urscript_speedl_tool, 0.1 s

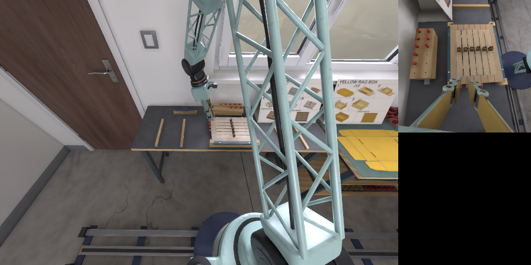R 80 599 640, 32 95 -6, -20 0 -98, 24. Base. Head 0 50. Camera 707, 0 77 64, 100 0 0

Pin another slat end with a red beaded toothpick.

speedl(in_tool([0.029, -0.148, -0.015, -0.12, -0.93, 0.40]), a=5)
rq_move(220)
set_base([0.000, 0.000, 0.00])
set_head([0.00, 0.00])
